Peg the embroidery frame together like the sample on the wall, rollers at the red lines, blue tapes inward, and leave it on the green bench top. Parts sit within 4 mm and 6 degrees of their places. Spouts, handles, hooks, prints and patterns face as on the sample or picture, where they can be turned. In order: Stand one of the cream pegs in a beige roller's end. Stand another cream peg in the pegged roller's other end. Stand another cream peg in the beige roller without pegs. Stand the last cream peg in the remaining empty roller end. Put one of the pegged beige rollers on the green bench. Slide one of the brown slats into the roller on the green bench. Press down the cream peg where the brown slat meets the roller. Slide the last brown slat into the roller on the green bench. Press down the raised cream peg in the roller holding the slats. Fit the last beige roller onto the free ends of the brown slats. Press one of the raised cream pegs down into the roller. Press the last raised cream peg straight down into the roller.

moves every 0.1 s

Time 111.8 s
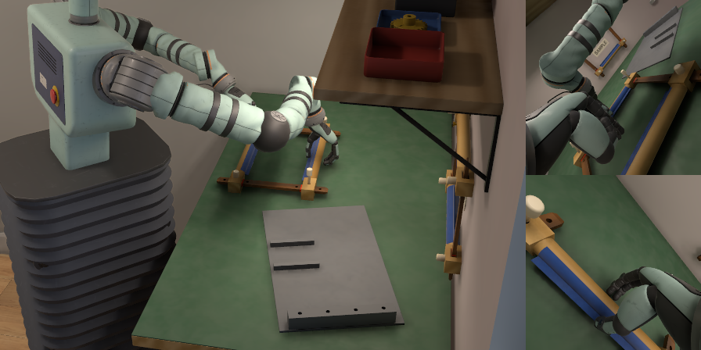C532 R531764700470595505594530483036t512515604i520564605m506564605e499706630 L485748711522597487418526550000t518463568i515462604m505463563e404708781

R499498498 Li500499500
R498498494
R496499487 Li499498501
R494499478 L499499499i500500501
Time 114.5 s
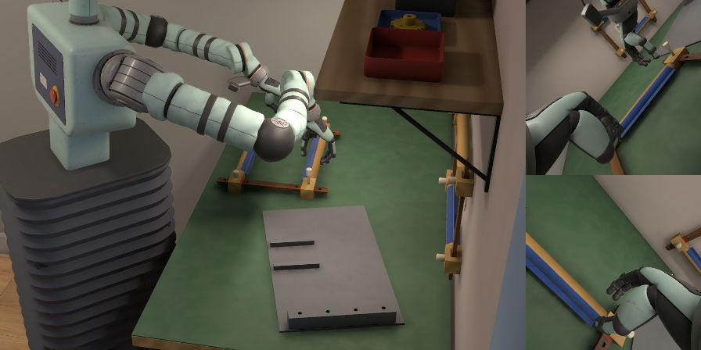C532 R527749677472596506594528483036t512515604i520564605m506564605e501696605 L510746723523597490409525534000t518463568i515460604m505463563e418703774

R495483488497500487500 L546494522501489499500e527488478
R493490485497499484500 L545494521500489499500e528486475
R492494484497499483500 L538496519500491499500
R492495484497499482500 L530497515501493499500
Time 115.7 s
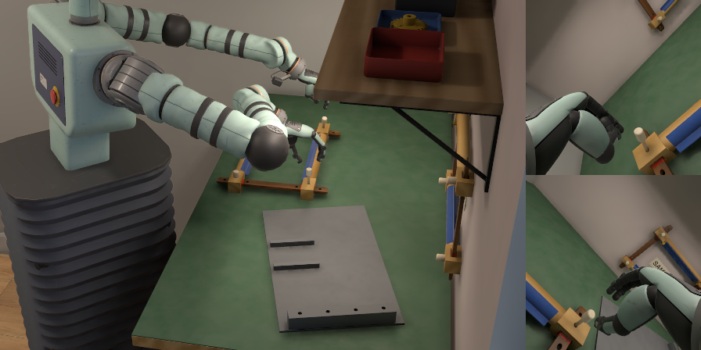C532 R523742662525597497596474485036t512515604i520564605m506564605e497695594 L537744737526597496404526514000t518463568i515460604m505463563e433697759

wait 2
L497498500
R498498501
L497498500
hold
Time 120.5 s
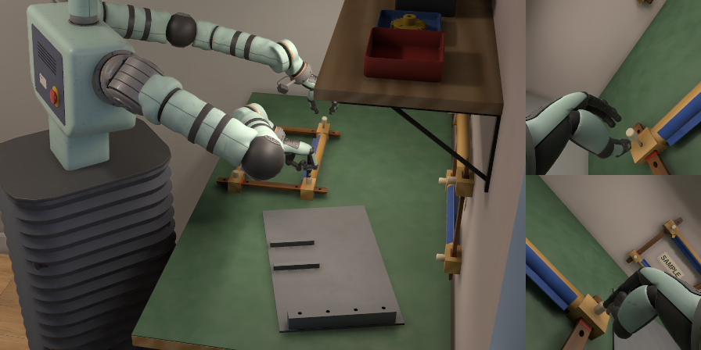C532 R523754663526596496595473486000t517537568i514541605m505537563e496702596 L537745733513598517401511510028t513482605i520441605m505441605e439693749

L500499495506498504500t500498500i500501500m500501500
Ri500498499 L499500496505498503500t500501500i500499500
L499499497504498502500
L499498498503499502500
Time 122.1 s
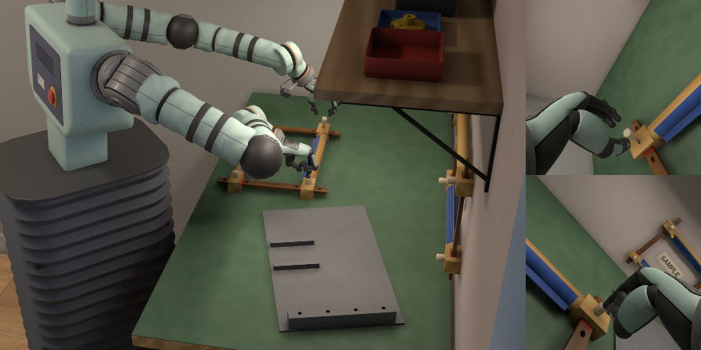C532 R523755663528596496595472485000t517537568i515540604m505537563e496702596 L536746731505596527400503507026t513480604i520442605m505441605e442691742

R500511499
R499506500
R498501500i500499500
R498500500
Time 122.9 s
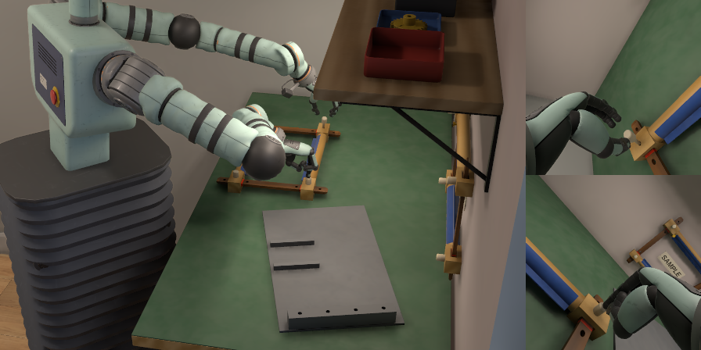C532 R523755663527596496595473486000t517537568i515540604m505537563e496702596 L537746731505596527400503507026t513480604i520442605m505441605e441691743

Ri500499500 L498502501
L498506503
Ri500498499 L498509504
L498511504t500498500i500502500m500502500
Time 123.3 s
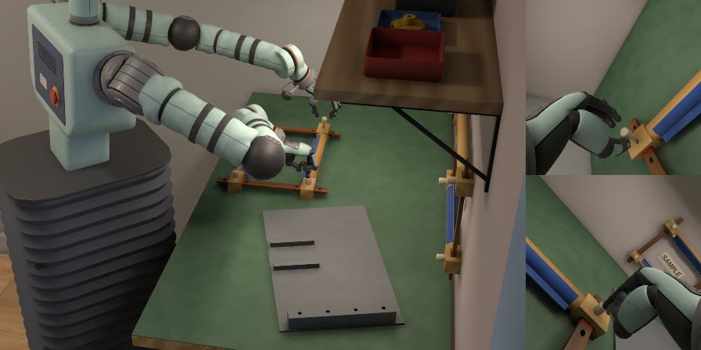C532 R523755663526596496595473486000t517537568i515539604m505537563e496702596 L537748732505596527400503507026t513480604i520442605m505441605e441692742

L498509504t500493500i500507500m500508500
Ri500500499 L498505502t500495500i500505500m500504500
Ri500501500 L498501501t501493499i500503499m500503499
Ri501497499 Lt500498500i500503500m500503500
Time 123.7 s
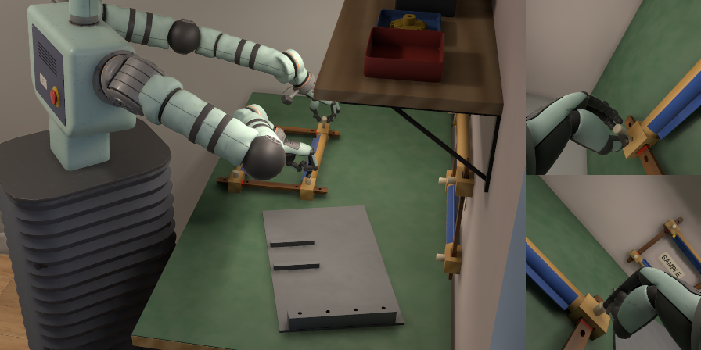C532 R523755663526596496595473486000t517537568i515540604m505537563e496702596 L537752733505596527400503507015t513475604i520447605m505446605e441694740

Ri501495498 Lt500497500i500504500m500505500
Ri501494498
Ri500497499 Lt500497500i500504500m500503500
Ri501494498 Lt500497499i500501499m500501499
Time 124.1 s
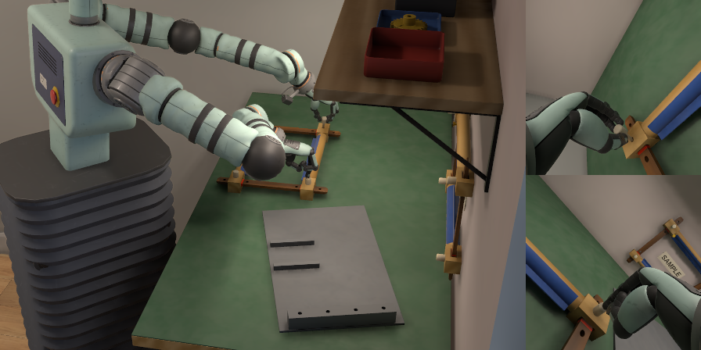C532 R523755663527596496595473485000t517537568i515538603m505537563e496702596 L537752733505596527400503507010t513473604i520450606m506450605e441694740

Ri501495498 L498498502499500500500t501490497i499504498m500504498
Ri501494497 L498498503496500499500t502483494i498507497m499507496
Ri501494497 L497498505492500499500t502483493i498508497m499508496
L497497508488500499500i499509498
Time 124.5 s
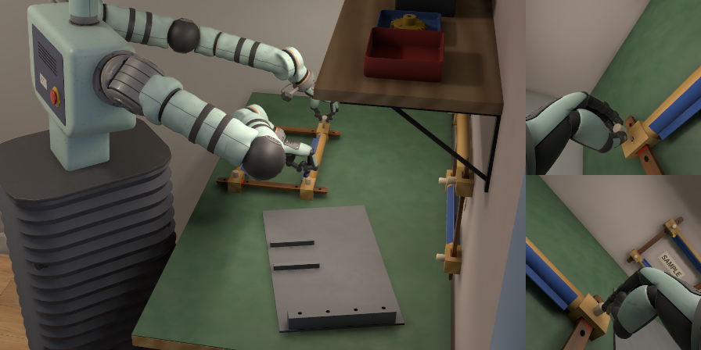C532 R523755663526596496595473486000t517537568i516533601m505537563e496702596 L537752734506598518400505507007t513470603i520450605m505451604e440694743

L498498509486500499500t501485494i499509497m500508497
Ri499503502 L498499509487500499500i498510497
Ri499506503 L497500507491500500500i498510496
Ri499506503 L497501504494500500500
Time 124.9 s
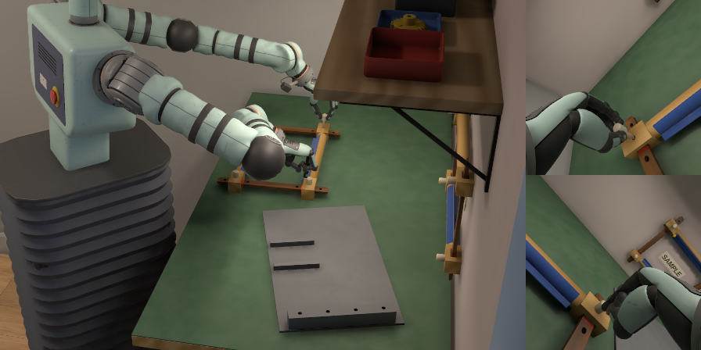C532 R522755663526596496595473486000t517537568i516536603m505537563e496702596 L537752737507600501400507506006t513470603i520450605m505451605e439695747

L497502502
Ri499503501
Ri499504501
hold
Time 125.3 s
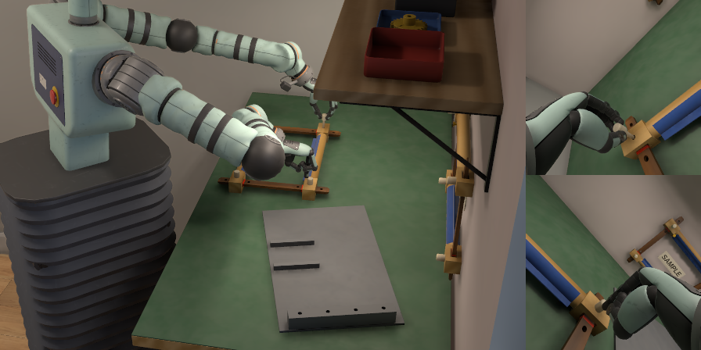C532 R522755663526596496595474486000t517537568i515537603m505537563e496702596 L537752737507600500400507506006t513470603i521450605m505451605e439696747

Ri498507502
R499498500 Lt500489496i498508497m499506497
R499494500i498508502 Lt500496499i499503499m500502499
R499489500i498505502 Lt500501500i500499500m500499500
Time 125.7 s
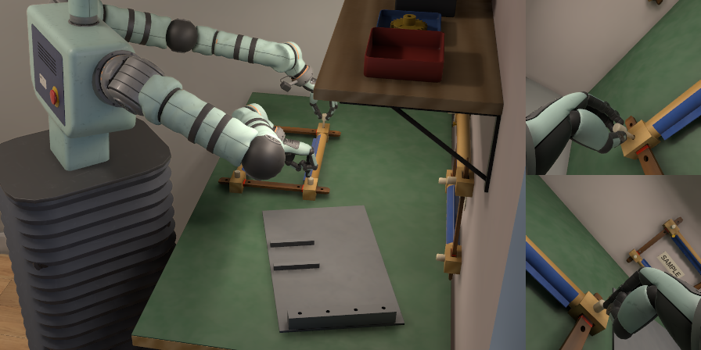C532 R523754663526596496595473485000t517537568i514540604m505537563e496702595 L537752737507600500400507506006t513470603i521450605m505452605e439696747

R497477501i499502501 L497500500t500501500
R495464502i500499500e505486499 Lt500502500i500498500m500498500
R491458502e507483501 L498498500t500502500i500498500m500497500
R488459502e506485503 L497496500t500505500i500495500m500493500
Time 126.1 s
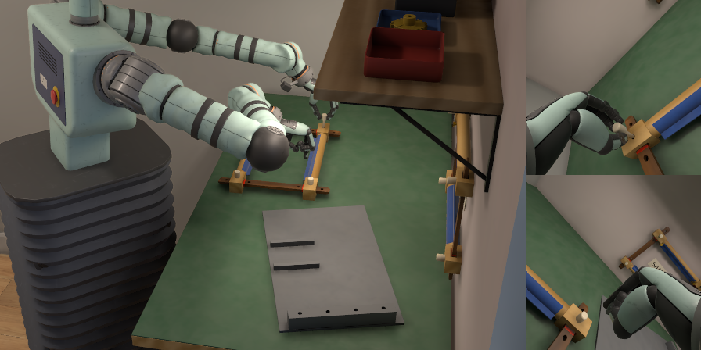C532 R521741663526596496595474486000t517537568i514541605m505537563e498696595 L537752737507600500400507506011t513472604i521448605m505449605e439696747

R489470502 L497491500t500507500i500494500m500493500
R492481501 L497484500500500499500t500506501i499495500
R496491501 L497480500499501497500
L497479501499503494500
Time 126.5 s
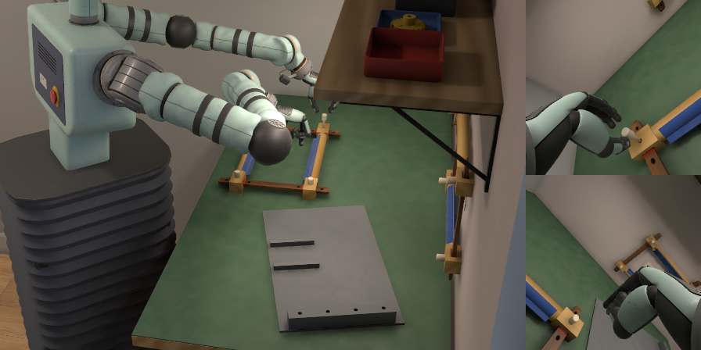C532 R518732664526596496595474486000t517537568i514540605m505537563e499693596 L537745737510599499401510507024t513479604i520442605m505442605e437695751

L497484501499505490500e490502522
L496491501498505488500e489506521
R498498500 L496496501498504491500
L497497501499503495500
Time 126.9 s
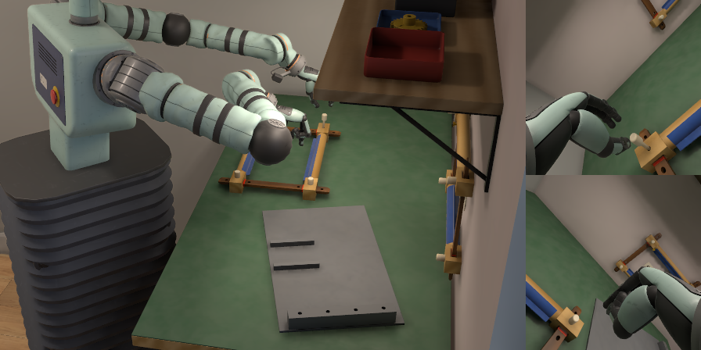C532 R518732664526596496595473486000t517537568i514540605m505537563e499693596 L536742737524597497404524513025t513480605i520442605m505442605e433696760

L497498500500501497500
hold
hold
hold
Lt510495500i501492501m500496501
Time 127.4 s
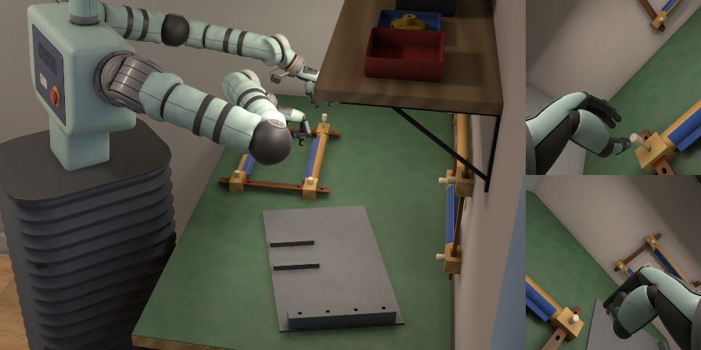C532 R518732664526596496595474486000t517537568i514540605m505537563e499693596 L536742737526597497404526513025t513479605i520441605m505442605e432697761

Lt531482495i502474498m500483504
Lt542465483i502456490m500455499
Lt534452469i501452481m499442487
Lt507448462i500463479m498452482
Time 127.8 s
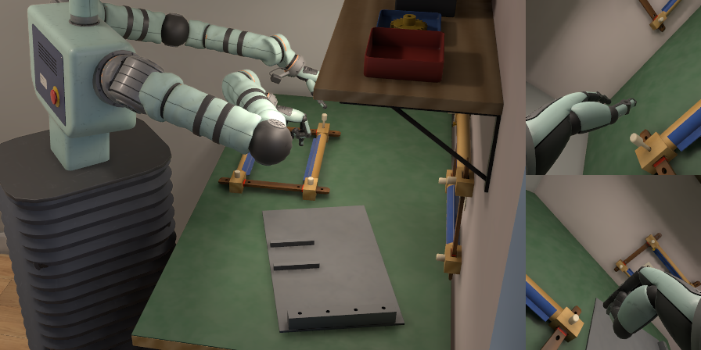C532 R518732664526596496595474486000t517537568i514540605m505537563e499693596 L536742737526597497404526513036t556450591i522401598m505402606e432697761

Li500480485
Lt490482486i500493494
Lt496498499i498505505m500502502
Lt497510507i493530520m499530514
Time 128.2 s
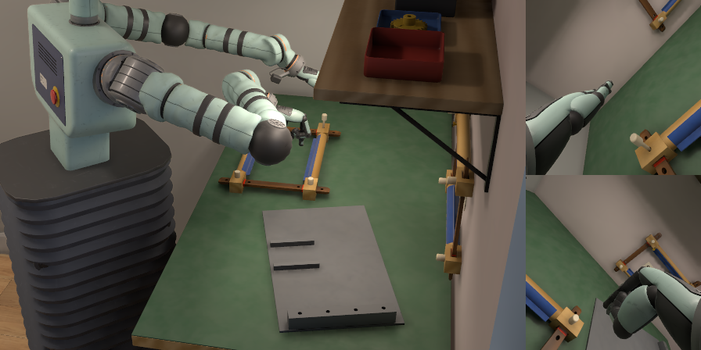C532 R518732664526596496595474486000t517537568i514540605m505537563e499693596 L536742737526597497404526513022t551416565i521385588m504379593e432697761

Lt490522511i492557523m500571504
Lt480533507i494564515m501579474
Lt472537497i498549503m502555458
Lt480527494i500525498
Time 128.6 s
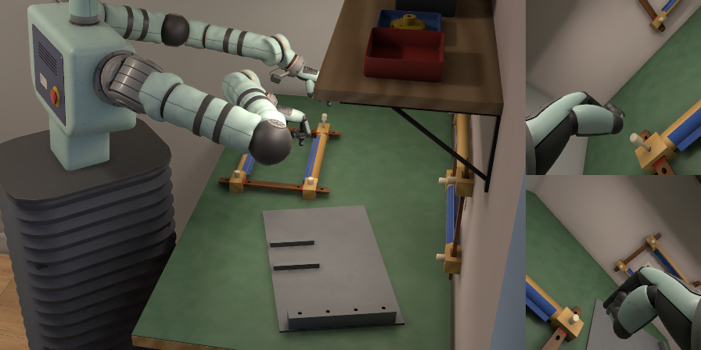C532 R518732664526596496595474486000t517537568i514540605m505537563e499693596 L536742737526597497404526513000t528450572i514452607m505462571e432697761

Lt488516495
Li501504499m500501495
Lt498502498i501503499
L498501500t499502499i500503499
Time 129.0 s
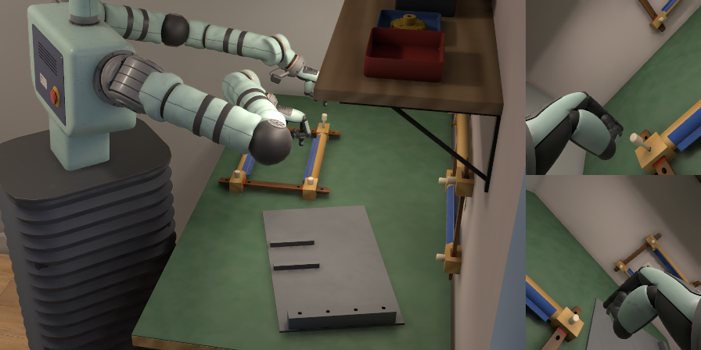C532 R518732664526596496595474486000t517537568i514540605m505537563e499693596 L536742737526597497404526513000t520461568i514458605m505463563e432697761

L498504500t499501499i500503499
L498509500t499501500i500501500
L498513500499501500500t499501500
L498514500t499501500
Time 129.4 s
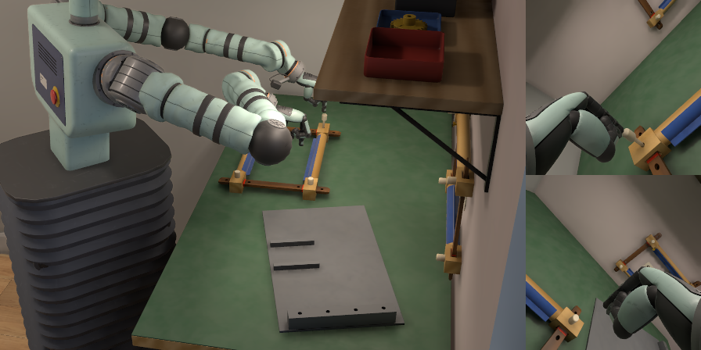C532 R518732663526596496595474486000t517537568i514540605m505537563e499693596 L536747737525597496404526514000t519463568i514460605m505463563e432699759

L498513500500500500500t499500500
L497513500
L497516501
L498514502i500503499
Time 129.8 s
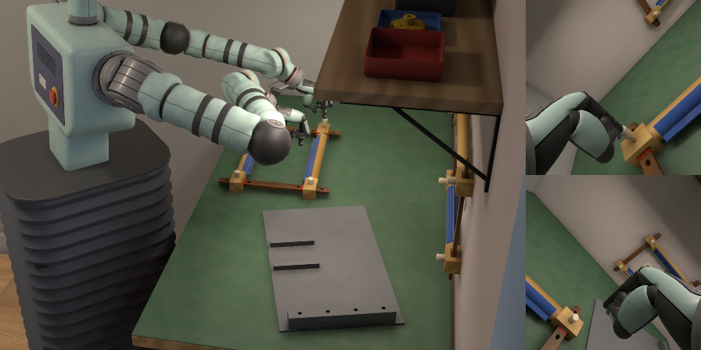C532 R518732663526596496595473485000t517537568i514540605m505537563e499693596 L536752737526596496405526514000t518463568i514458605m505463563e432701757

L498512501
L498509501i500503499
hold
Li500503499
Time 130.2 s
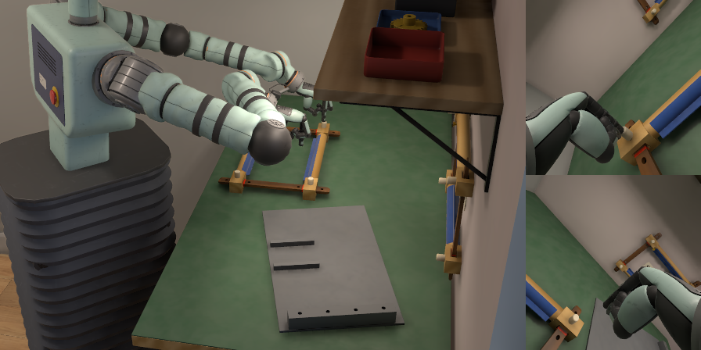C532 R518732663526596496595474486000t517537568i514540605m505537563e499693596 L536754737526596496405526514000t518463568i514460605m505463563e432702756

hold
L498503501
L498506501
L498508501
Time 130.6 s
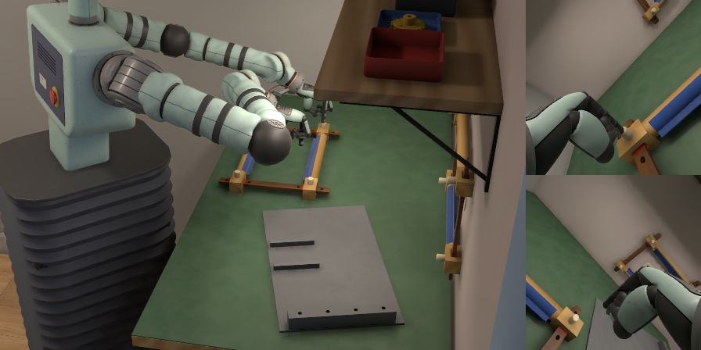C532 R518732663526596496595473486000t517537568i514540605m505537563e499693596 L536755737526596496405526514000t518463568i515461604m505463563e432703755

L499510501
L499512501i500501500
L498513501
hold
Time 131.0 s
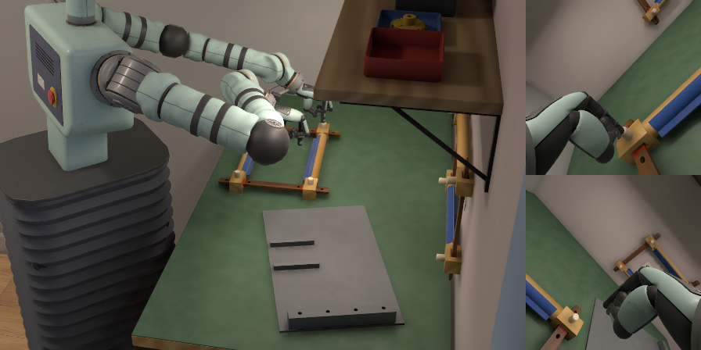C532 R517732663526596496595473485000t517537568i514540605m505537563e499693596 L536755737527596495405527514000t518463568i515461604m505463563e433703754

L499512501i500499500
L499511501i500501500
L498506501
L497500501i500498501
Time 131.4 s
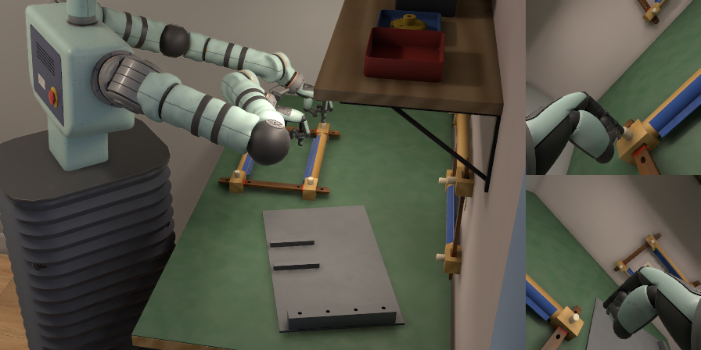C532 R518732663526596496595473486000t517537568i514540605m505537563e499693596 L536755737526596496405527514000t518463568i515461604m505463563e433703754

L497500501
L497500500
hold
Li499498500
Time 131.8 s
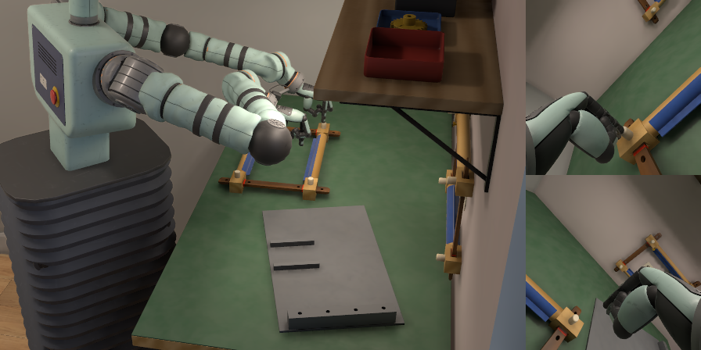C532 R518732664526596496595473486000t517537568i514540605m505537563e499693596 L536755737526597496404526514000t518463568i515460605m505463563e432703756

L498499500
L498495500
L497489500
L494477501i500499500
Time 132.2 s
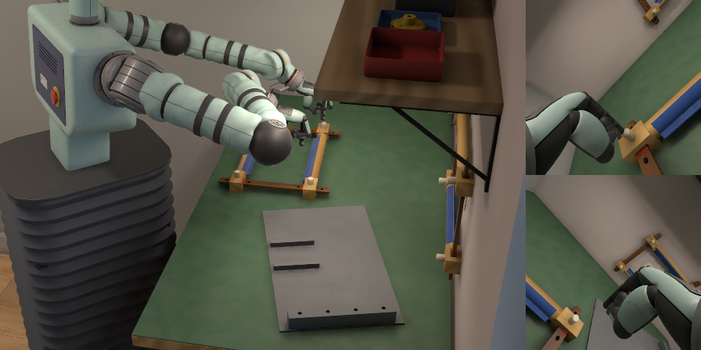C532 R518732664526596496595474486000t517537568i514540605m505537563e499693596 L536752737525597496404526514000t518463568i515461604m505463563e432702757

L490466502
L481461503i500499500
L473462504i500499500e483487532
L474469504
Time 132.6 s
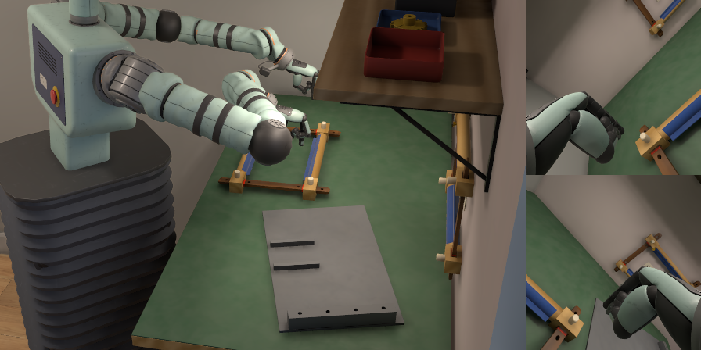C532 R518732663526596496595474486000t517537568i514540605m505537563e499693596 L529738738526597496404526514000t518463568i515462604m505463563e426697769

L479478503i500499500
L488489501
L496496500i499498501
hold
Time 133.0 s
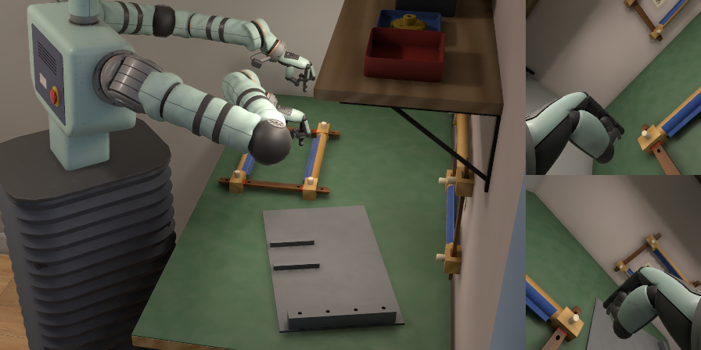C532 R518732664526596496595474486000t517537568i514540605m505537563e499693596 L524732739525597496404526514000t518463568i515462604m505463563e422695774

Li500499501
Li500499500
Li500499500
hold
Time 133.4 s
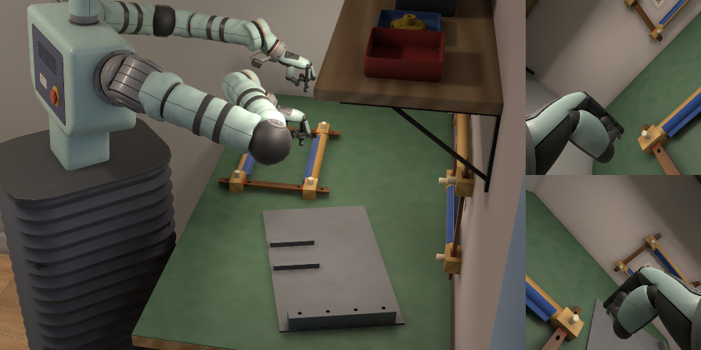C532 R518732664526596496595473486000t517537568i514540605m505537563e499693596 L524732739525597496404526514000t518463568i515461604m505463563e422695774

L499499500
hold
hold
hold
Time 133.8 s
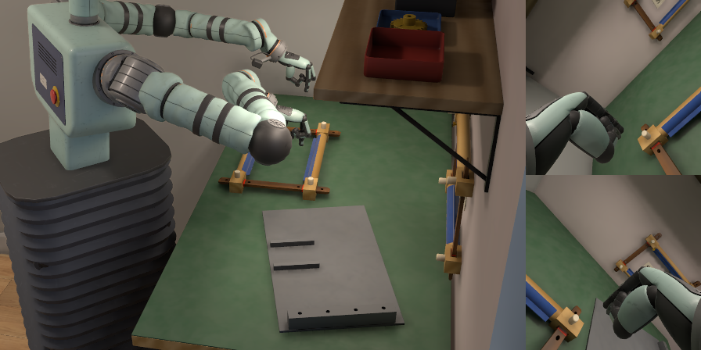C532 R518732664526596496595474486000t517537568i514540605m505537563e499693596 L524732739525597496404526514000t518463568i515460604m505463563e422695774

hold
hold
hold
hold
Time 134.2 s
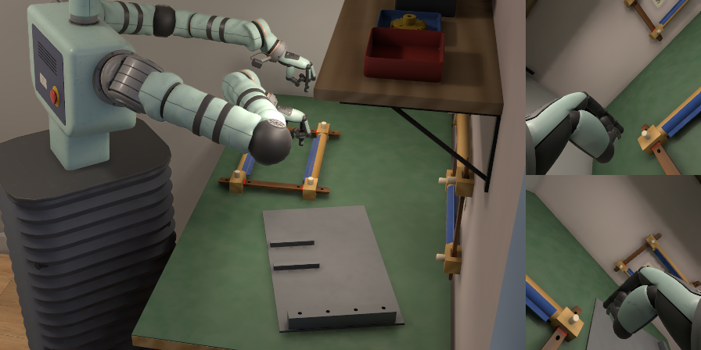C532 R518732664526596496595474486000t517537568i514540605m505537563e499693596 L524732739525597496404526514000t518463568i515460604m505463563e422695774

done
